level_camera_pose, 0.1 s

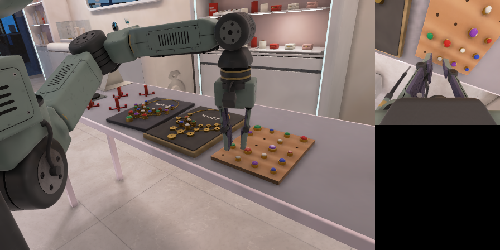R 91 283 529, 0 100 0, 94 1 -34, 23. Base. Camera 346, -3 40 91, 100 9 0
R523571382500600500594501466023 B500500500

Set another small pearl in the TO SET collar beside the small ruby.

R524574381500600500594500466023
